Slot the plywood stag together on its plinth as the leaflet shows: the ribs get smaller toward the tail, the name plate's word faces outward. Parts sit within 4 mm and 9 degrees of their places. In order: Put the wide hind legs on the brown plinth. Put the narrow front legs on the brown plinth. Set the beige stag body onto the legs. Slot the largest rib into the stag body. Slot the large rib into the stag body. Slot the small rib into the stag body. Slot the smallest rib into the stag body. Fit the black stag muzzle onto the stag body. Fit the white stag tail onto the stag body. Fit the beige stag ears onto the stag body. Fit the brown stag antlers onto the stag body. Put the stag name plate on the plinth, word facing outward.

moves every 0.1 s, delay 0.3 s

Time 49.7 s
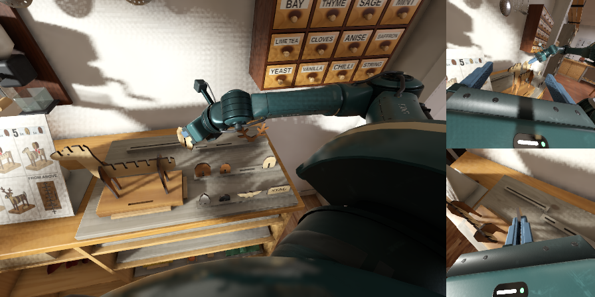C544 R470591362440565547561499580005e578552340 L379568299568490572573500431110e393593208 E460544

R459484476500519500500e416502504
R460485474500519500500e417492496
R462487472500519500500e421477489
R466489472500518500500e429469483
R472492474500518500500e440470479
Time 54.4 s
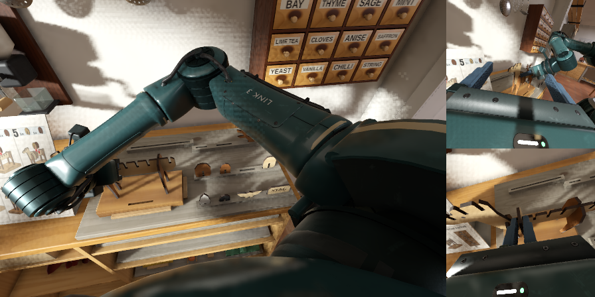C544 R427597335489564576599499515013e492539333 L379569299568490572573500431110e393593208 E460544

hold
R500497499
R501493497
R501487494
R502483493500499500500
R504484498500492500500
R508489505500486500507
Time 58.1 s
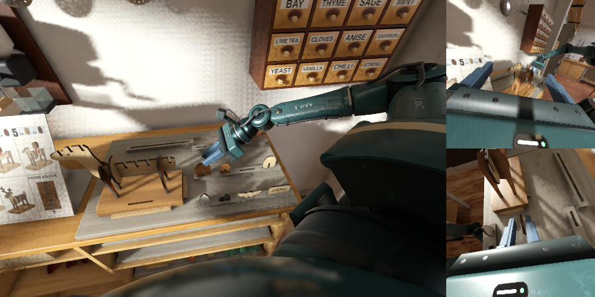C544 R485613355424564488484499599020e588545333 L379568299568490572573500431110e393593208 E460544

R499507500
R499513500
R500515500
R500512501501500500500
R500508500
R500504500
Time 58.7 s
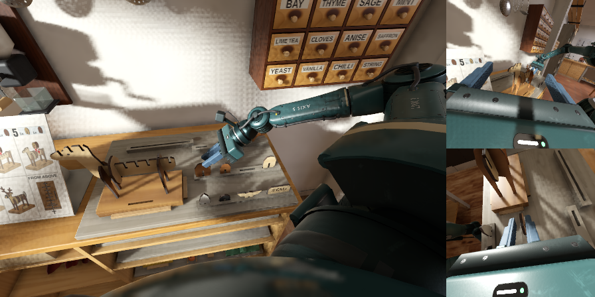C544 R484615355425564488484499599020e587546334 L379568299568489572573500431110e393593208 E460544

R500502500
hold
hold
R500500500500500500480
hold
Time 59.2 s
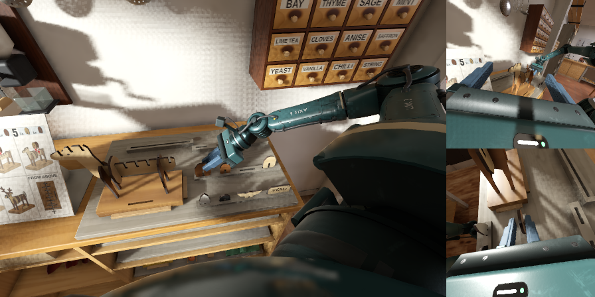C544 R484620355424565489484498599020e585547335 L379568299568490572573500431110e393593208 E460544

hold
hold
hold
hold
hold
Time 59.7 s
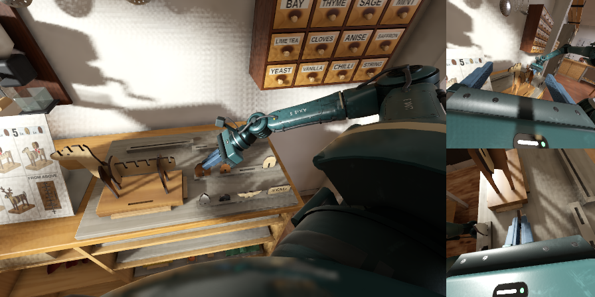C544 R484620355424565489484498599005e585547335 L379568299568490572573500431110e393593208 E460544

hold
R501498500
R501495500
R500490500
R499487500500501500500
R496487504500508499500
R493488507500514499500
R489488509500516500500
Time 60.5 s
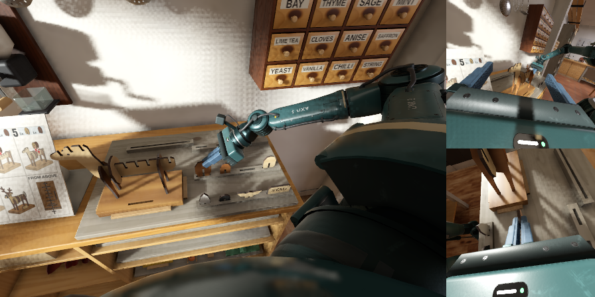C544 R484617355424565489484498599005e586546334 L379568299568490572573500431110e393593208 E460544

R487488509500516501500
R484487508499515501500
R483486507499514500500
R482486507500513500500e490500507 Le500500501
R479484506500514500500
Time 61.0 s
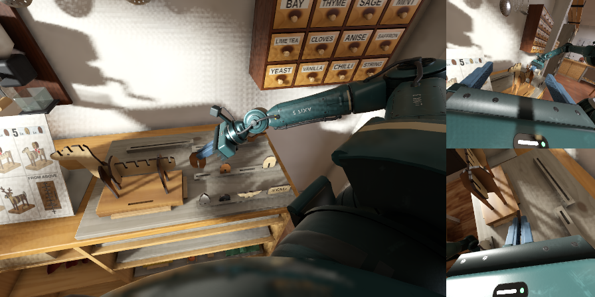C544 R480611359424565507508498600005e587544334 L379568299568490572573500431110e393593208 E460544

R475482506500517500500
R471478504500519500500
R471477501500520500500
R471477497500519501500
R472477494500519501500
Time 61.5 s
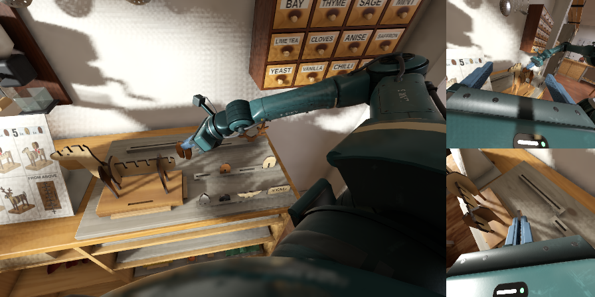C544 R468602362429565527534498594005e579543339 L379568299568490572573500431110e393593208 E460544

R473479490500519500500
R474480488500519500500e448492512
R475481485500519500500e444486509
R477482483500519500500e441485504
R478482480501518500500e441488500
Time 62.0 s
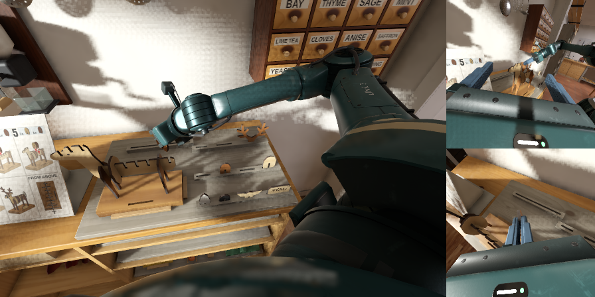C544 R453590358442564549564499577005e560543347 L379568299568490572573500431110e393593208 E460544

R479485478501518499500e440491495
R482486477500519500500e443491491
R485488477500519500500
R488491479500519500500e452493485
R489493481500518500500e456488482
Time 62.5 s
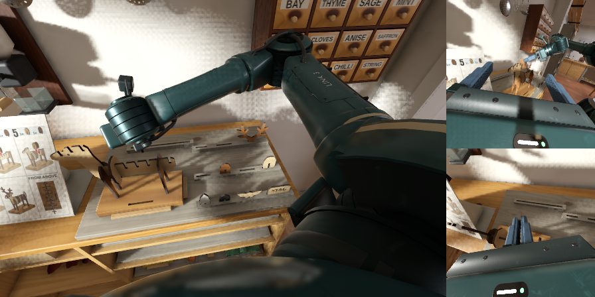C544 R441581348461564566586499551005e530536349 L379568299568490572573500431110e393593208 E460544

R492497482500516500500e464485482
R494501484500514500500e469487482
R497506490500509500500e480490487
R499508496500504500500e491492493
R500508500e497495497
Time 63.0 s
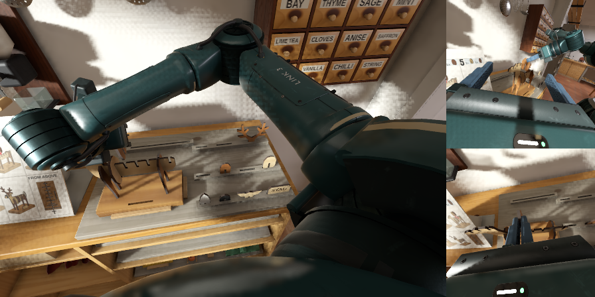C544 R435577337484564575598500522005e505531341 L379568299568489572573500431110e393593208 E460544

Re499494498
R500501500
hold
hold
hold
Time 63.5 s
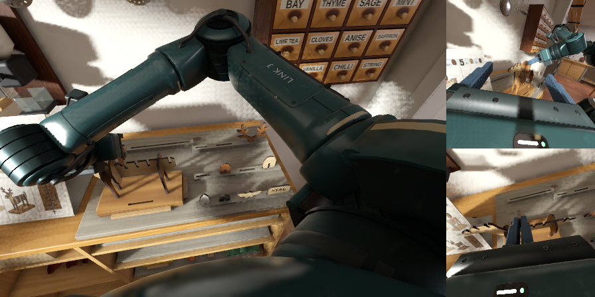C544 R434580336488564576599500516005e500527337 L379569299568490572573500431110e393593208 E460544

R500502500
R499504499
R499507499
R500508500
R500508500
R500509500
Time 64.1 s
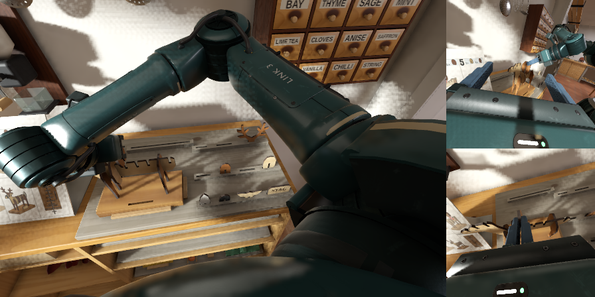C544 R434582336488564576599500516005e499527337 L379569299568490572573500431110e393593208 E460544

R500509500
R500509500
R500508500
R500506500
R500504500500499500500
